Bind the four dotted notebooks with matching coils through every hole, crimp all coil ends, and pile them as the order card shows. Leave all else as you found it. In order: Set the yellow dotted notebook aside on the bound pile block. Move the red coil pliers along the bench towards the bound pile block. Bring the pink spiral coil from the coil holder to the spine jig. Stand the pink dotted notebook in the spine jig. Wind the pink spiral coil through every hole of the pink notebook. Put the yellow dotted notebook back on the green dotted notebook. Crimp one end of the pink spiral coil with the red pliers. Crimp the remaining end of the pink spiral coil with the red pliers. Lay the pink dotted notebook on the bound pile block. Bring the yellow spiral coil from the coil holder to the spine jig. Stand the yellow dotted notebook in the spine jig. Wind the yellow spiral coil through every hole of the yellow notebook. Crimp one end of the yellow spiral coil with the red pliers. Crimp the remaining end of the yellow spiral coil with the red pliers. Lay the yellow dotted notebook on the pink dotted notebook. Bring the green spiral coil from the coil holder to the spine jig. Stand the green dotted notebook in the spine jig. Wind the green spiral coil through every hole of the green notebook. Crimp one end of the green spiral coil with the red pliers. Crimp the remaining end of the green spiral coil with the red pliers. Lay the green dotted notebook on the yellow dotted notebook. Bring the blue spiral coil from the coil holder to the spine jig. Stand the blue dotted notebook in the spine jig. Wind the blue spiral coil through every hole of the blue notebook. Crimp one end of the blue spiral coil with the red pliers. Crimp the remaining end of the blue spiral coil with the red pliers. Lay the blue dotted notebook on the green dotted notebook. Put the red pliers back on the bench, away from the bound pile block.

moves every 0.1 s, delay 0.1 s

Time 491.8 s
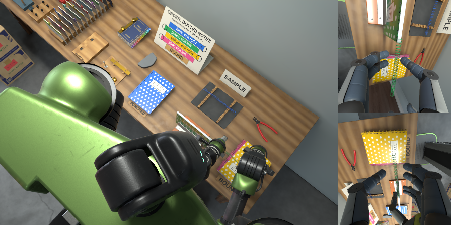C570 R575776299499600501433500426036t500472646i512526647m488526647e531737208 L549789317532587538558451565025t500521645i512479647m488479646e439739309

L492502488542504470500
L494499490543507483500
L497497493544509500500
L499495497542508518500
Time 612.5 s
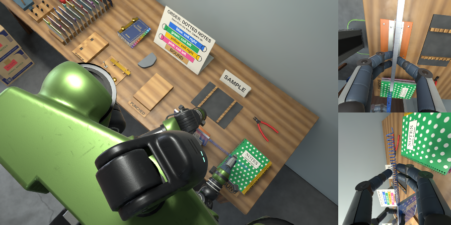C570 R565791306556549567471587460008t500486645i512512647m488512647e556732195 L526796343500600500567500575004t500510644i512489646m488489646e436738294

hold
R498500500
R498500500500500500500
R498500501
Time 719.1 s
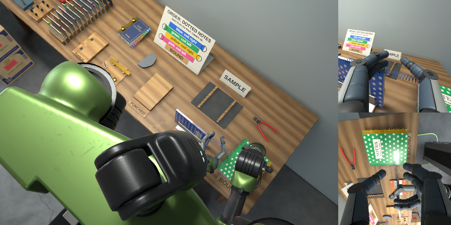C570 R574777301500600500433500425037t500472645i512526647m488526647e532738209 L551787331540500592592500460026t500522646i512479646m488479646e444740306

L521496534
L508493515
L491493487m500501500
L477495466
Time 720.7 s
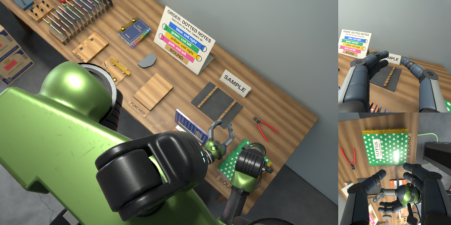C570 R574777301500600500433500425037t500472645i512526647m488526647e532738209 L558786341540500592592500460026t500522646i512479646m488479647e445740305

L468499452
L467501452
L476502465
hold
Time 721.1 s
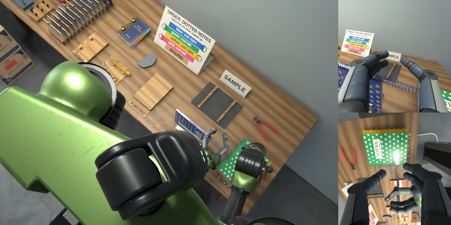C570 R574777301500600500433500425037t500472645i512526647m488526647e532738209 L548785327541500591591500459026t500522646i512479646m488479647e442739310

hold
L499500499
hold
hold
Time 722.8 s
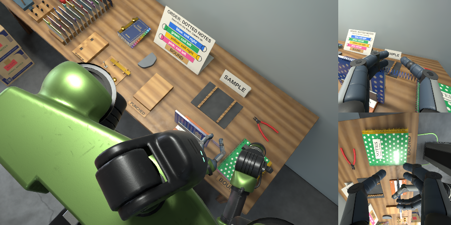C570 R574777301500600500433500425037t500472645i512526647m488526647e532738209 L549787327540500591591500460026t500522646i512479646m488479647e443740308

L530499547
L521497534499501500500
L509494515
L491493487
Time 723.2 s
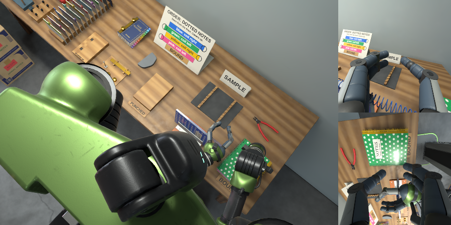C570 R574777301500600500433500425037t500472645i512526647m488526647e532738209 L558787341540500592592500460026t500522646i512479646m488479647e446740304

L477495466
L468499452
L467502452
L477505467
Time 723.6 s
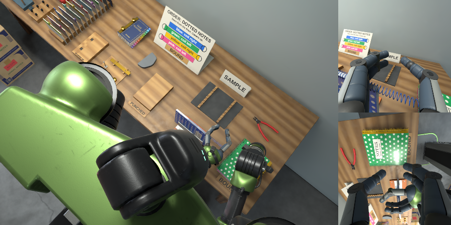C570 R574777301500600500433500425037t500472645i512526647m488526647e532738209 L551785331541501591591500459026t500522646i512479646m488479647e441739309

L491507488
L509506514
L522503533
L530500544
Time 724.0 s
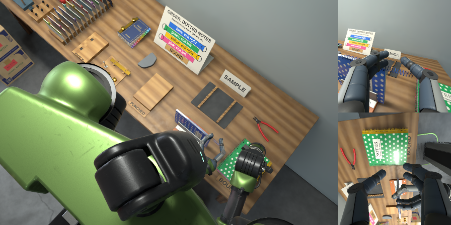C570 R574777301500600500433500425037t500472645i512526647m488526647e532738209 L549787328541500591591500459026t500522646i512479646m488479647e443739308

L530499546
L522497534
L509494515
L491493488
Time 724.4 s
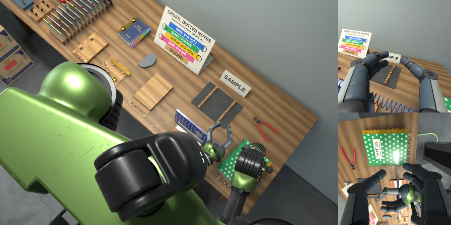C570 R574777301500600500433500425037t500472645i512526647m488526647e532738209 L558787341541501591591500459026t500522646i512479646m488479647e446740304

L477494466
L468499453
L467502452
L477505468
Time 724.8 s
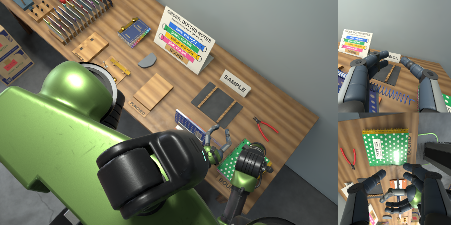C570 R574777301500600500433500425037t500472645i512526647m488526647e532738209 L551785331541501591591500459026t500522646i512479646m488479647e441739309

L491507488
L509506514
L522503532
L530500545
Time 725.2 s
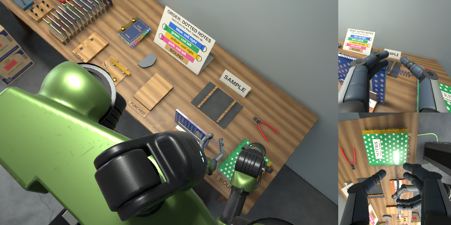C570 R574777301500600500433500425037t500472645i512526647m488526647e532738209 L549787327541500591591500459026t500522646i512479646m488479647e443739308

L531499547
L522497534
L509494515
L491493488
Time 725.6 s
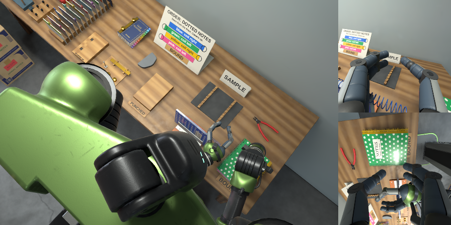C570 R574777301500600500433500425037t500472645i512526647m488526647e532738209 L558787341541501591591500459026t500522646i512479646m488479647e446740304

L477495466
L468499453
L467502452
L477505467
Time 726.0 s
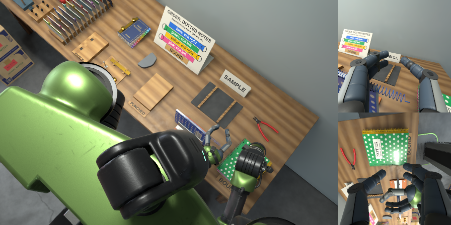C570 R574777301500600500433500425037t500472645i512526647m488526647e532738209 L551785331541501591591500459026t500522646i512479646m488479647e441739309

L491507487
L509506513
L522503533
L530500545
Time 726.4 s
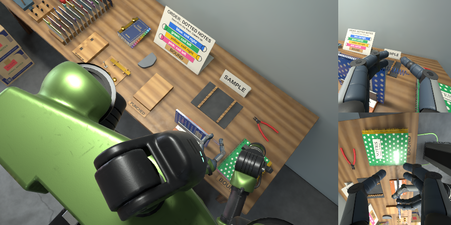C570 R574777301500600500433500425037t500472645i512526647m488526647e532738209 L549787327541500591591500459026t500522646i512479646m488479647e443739308

L530499547
L521497535
L509494516
L492493488
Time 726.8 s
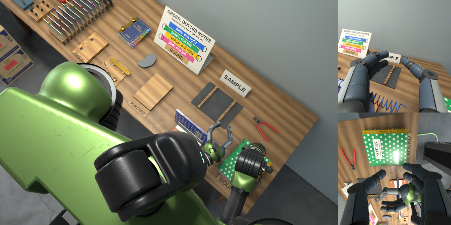C570 R574777301500600500433500425037t500472645i512526647m488526647e532738209 L557787341541501591591500459026t500522646i512479646m488479647e446740304

L478494466
L468498453
L467501452
L475502466
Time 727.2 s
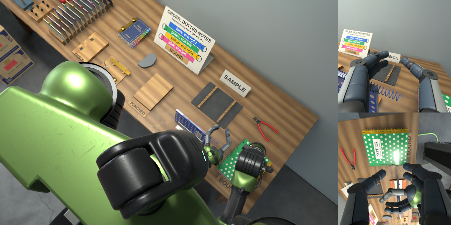C570 R574777301500600500433500425037t500472645i512526647m488526647e532738209 L551785331541501591591500459026t500522646i512479646m488479647e441739309

L487501482
hold
hold
L500500499
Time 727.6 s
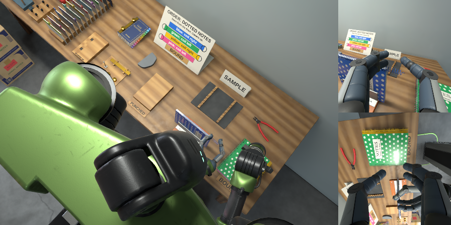C570 R574777301500600500433500425037t500472645i512526647m488526647e532738209 L546786324541501591591500459026t500522646i512479646m488479647e441739310

hold
hold
hold
hold
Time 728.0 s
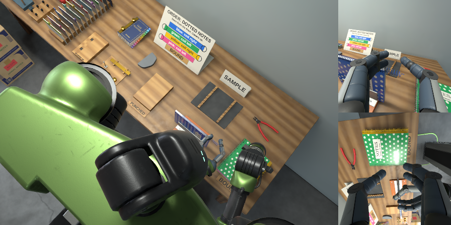C570 R574777301500600500433500425037t500472645i512526647m488526647e532738209 L546786324541500591591500459026t500522646i512479646m488479647e441739310

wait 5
L500503502
L503506506501500500500
L512506519
L522502533
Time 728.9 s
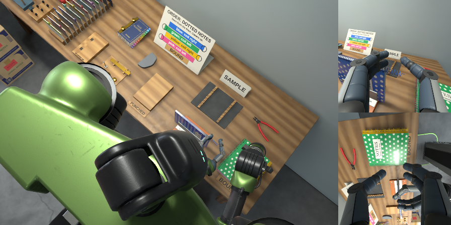C570 R574777301500600500433500425037t500472645i512526647m488526647e532738209 L547787325541500591591500459026t500522646i512479646m488479647e442739309

L529500545
L530499547
L521497534
L509493515
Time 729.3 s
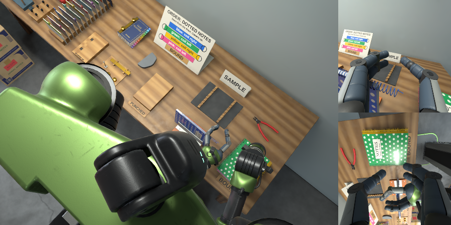C570 R574777301500600500433500425037t500472645i512526647m488526647e532738209 L556787339541500591591501459026t500522646i512479646m488479647e446740304

L491493487500500499500
L477495466
L468499452
L467502452
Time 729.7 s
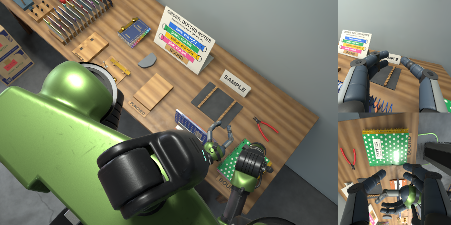C570 R574777301500600500433500425037t500472645i512526647m488526647e532738209 L554785335541500591591500459026t500522646i512479646m488479647e443740307

L477506467
L491507487
L509505513
L522502533
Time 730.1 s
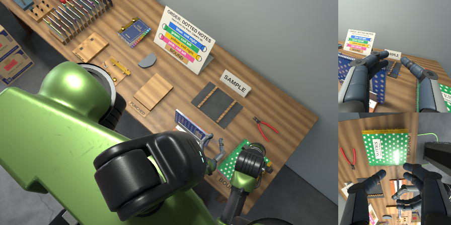C570 R574777301500600500433500425037t500472645i512526647m488526647e532738209 L547787325541500591591500459026t500522646i512479646m488479647e442739309

L530500545
L530499547
L521497534
L508494515
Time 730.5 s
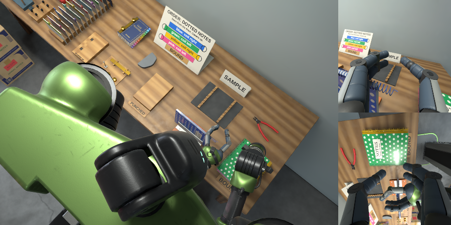C570 R574777301500600500433500425037t500472645i512526647m488526647e532738209 L556787339540500592592500460026t500522646i512479646m488479647e446740304

L491494488
L477495466
L468499452
L467501452
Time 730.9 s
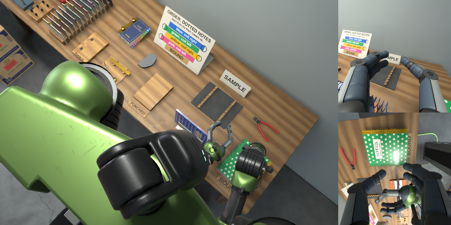C570 R574777301500600500433500425037t500472645i512526647m488526647e532738209 L554785335541500591591500459026t500522646i512479646m488479647e443740307

L477505467
L491507487
L509506513
L522503533
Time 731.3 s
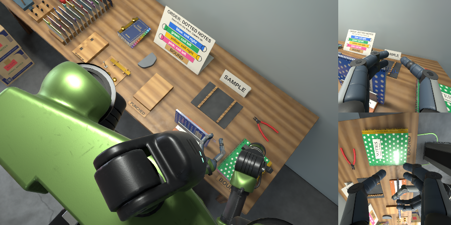C570 R574777301500600500433500425037t500472645i512526647m488526647e532738209 L547787325541500591591500459026t500522646i512479646m488479647e442739309

L530500545
L530499547
L521496534
L509493515
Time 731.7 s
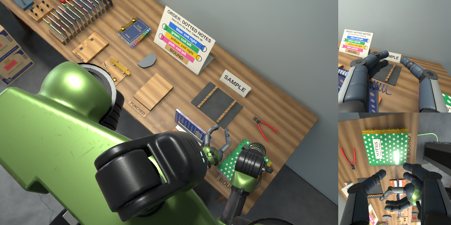C570 R574777301500600500433500425037t500472645i512526647m488526647e532738209 L556787339540500592592500460026t500522646i512479646m488479647e446740304

L491494488
L477495466
L468499453
L467501452
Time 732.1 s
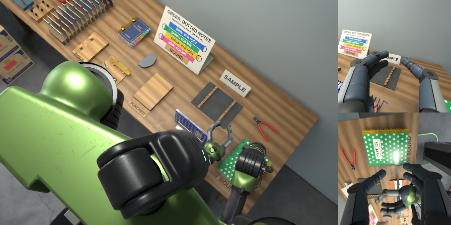C570 R574777301500600500433500425037t500472645i512526647m488526647e532738209 L554785335541500591591500459026t500522646i512479646m488479647e443740307

L477506467
L491508487
L509506513
L522503533
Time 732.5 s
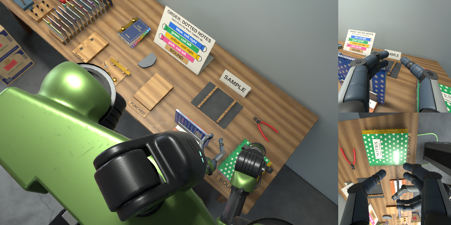C570 R574777301500600500433500425037t500472645i512526647m488526647e532738209 L547787325541500591591500459026t500522646i512479646m488479647e443739309

L530500545
L530499547
L521496534
L509493515
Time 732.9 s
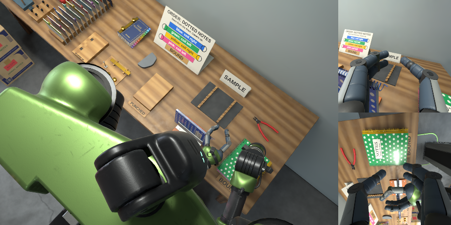C570 R574777301500600500433500425037t500472645i512526647m488526647e532738209 L556787339540500592592500460026t500522646i512479646m488479647e446740304

L491494488
L477495466
L468499453
L467501452
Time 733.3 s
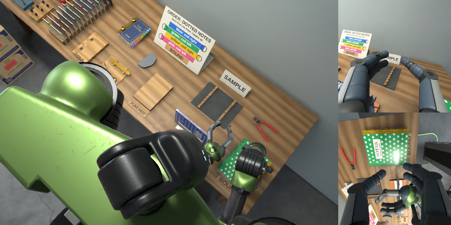C570 R574777301500600500433500425037t500472645i512526647m488526647e532738209 L554785335541500591591500459026t500522646i512479646m488479647e443740307

L476502466
L487501482
hold
hold
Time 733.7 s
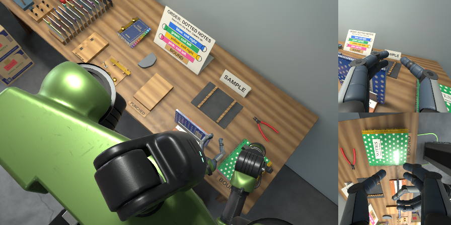C570 R574777301500600500433500425037t500472645i512526647m488526647e532738209 L546786324541500591591500459026t500522646i512479646m488479647e441739310

hold
L499500499
hold
hold
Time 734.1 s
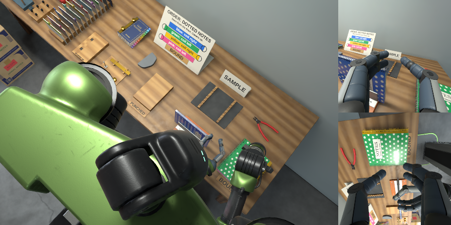C570 R574777301500600500433500425037t500472645i512526647m488526647e532738209 L546786324541500591591500459026t500522646i512479646m488479647e442739310

hold
hold
hold
hold
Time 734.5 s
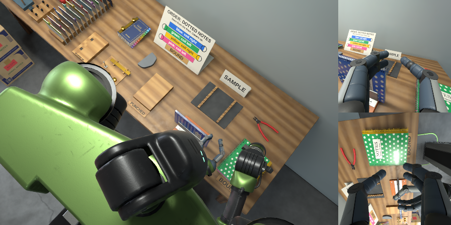C570 R574777301500600500433500425037t500472645i512526647m488526647e532738209 L546786324541500591591500459026t500522646i512479646m488479647e442739310

hold
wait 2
L501503501
L503507505
L511506516
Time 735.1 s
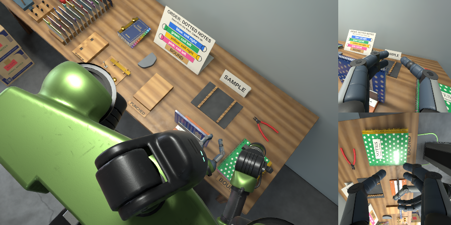C570 R574777301500600500433500425037t500472645i512526647m488526647e532738209 L546786325541500591591500459026t500522646i512479646m488479647e442739310

L519503528
L525501538
L526500540499500501500
L518497530
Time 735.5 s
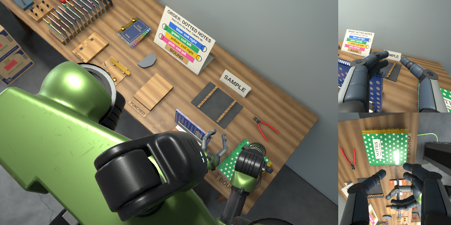C570 R574777301500600500433500425037t500472645i512526647m488526647e532738209 L553787333540499591592500460026t500522646i512479646m488479647e445740306

L508493513
L493493490
L480495471
L473498460
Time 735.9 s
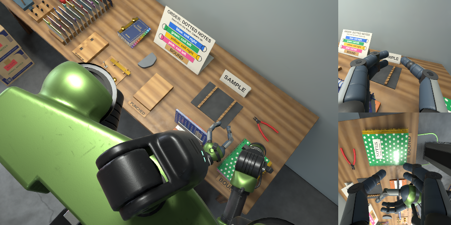C570 R574777301500600500433500425037t500472645i512526647m488526647e532738209 L555785337540501591591501460026t500522646i512479646m488479647e443740306

L471501459
L480501471
L489501484
hold
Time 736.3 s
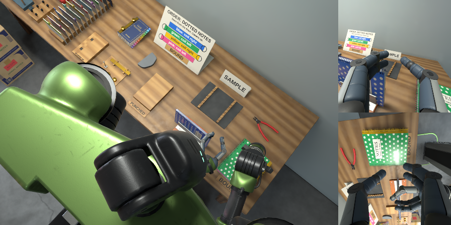C570 R574777301500600500433500425037t500472645i512526647m488526647e532738209 L547785325541500591591500459026t500522646i512479646m488479647e441739310

hold
hold
L499500500
hold
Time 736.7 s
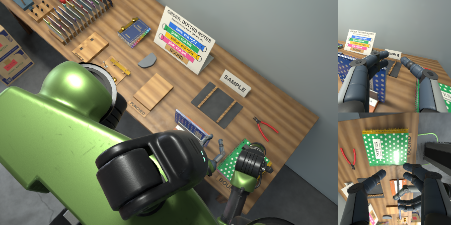C570 R574777301500600500433500425037t500472645i512526647m488526647e532738209 L546786324541500591591500459026t500522646i512479646m488479647e441739310

hold
L497498501494499495500t500503500i500497500m500497500
L495497503488498489500
L491495505479496482500
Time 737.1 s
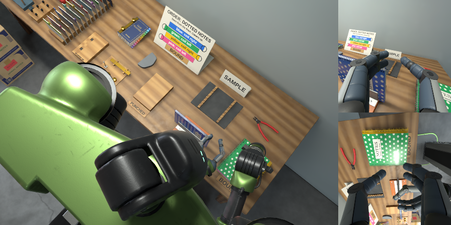C570 R574777301500600500433500425037t500472645i512526647m488526647e532738209 L546785324540502592592497460028t500523646i512478646m488478647e441739311

L488494507473495477500
L486492508468494474500
L485492509466494472500
L485492510465493471500
